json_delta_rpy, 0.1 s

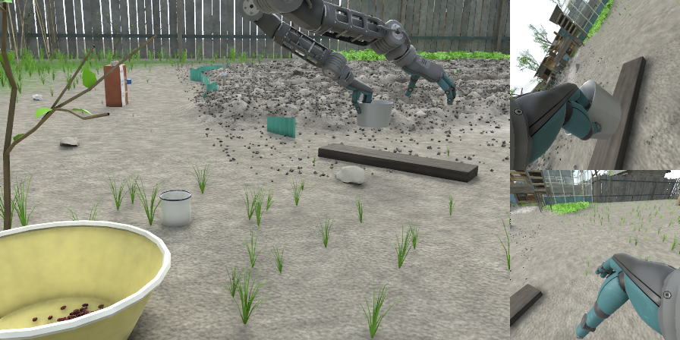R 342 -147 348, 29 47 -83, 84 -54 -1, 96, tips 15 -12 123, 21 106 124, 4 106 125, -13 107 122. L 288 315 232, 12 31 -94, -98 -12 -16, 0, tips 14 -39 123, 20 -51 125, 3 -51 123, -12 -51 121. Base. Camera -276 -1532 509, 8 96 -26, 100 -8 1

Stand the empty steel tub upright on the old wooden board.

{"left": {"position": {"x": 2.4, "y": 17.4, "z": -14.2}, "rotation": {"roll": 0.1, "pitch": 0.5, "yaw": 1.7}}}
